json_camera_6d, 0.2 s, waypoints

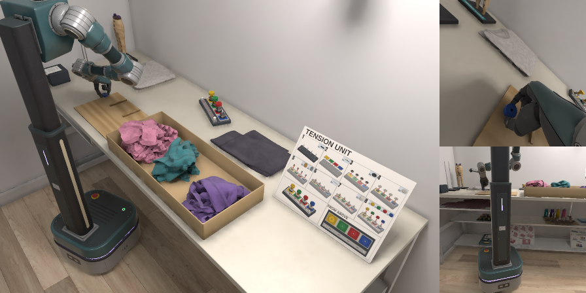R -630 -286 2025, 0 80 60, 69 -43 58, 14, tips 15 27 124, 15 68 125, 7 44 64, -10 41 57, -21 41 52. Base. Camera 1827, 0 -80 -60
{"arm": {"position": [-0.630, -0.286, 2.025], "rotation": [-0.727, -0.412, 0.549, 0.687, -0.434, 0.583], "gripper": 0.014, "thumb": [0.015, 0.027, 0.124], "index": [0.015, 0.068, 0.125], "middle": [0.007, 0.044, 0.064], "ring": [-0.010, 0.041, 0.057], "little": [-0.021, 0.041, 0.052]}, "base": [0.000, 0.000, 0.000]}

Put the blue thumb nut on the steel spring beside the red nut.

{"arm": {"position": [-0.606, -0.305, 2.001], "rotation": [-0.727, -0.410, 0.551, 0.687, -0.430, 0.586], "gripper": 0.000, "thumb": [0.016, 0.044, 0.120], "index": [0.017, 0.050, 0.120], "middle": [0.007, 0.045, 0.062], "ring": [-0.010, 0.041, 0.057], "little": [-0.021, 0.041, 0.052]}, "base": [0.000, 0.000, 0.001]}
